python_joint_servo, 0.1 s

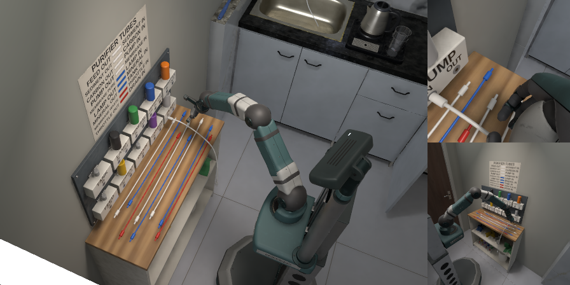R joints 31 43 84 31 66, 641 -307 933, 35 43 -83, 8 -90 -43, 10, tips 18 30 106, 18 65 108, 7 43 72. Torso joints 625. Base. Camera 115 889 2517, 18 -57 -80, -92 -38 6
arm.servo_j([0.542, 0.750, 1.460, 0.533, 1.148])
arm.gripper.move(0.010)
arm.move_thumb(0.018, 0.030, 0.106)
arm.move_index(0.018, 0.065, 0.108)
arm.move_middle(0.007, 0.043, 0.072)
torso.move(0.625)
base.move(0.000, 0.000, 0.000)

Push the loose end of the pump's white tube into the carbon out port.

arm.servo_j([0.584, 0.611, 1.658, 0.527, 0.961])
arm.move_thumb(0.018, 0.029, 0.107)
arm.move_middle(0.007, 0.044, 0.075)
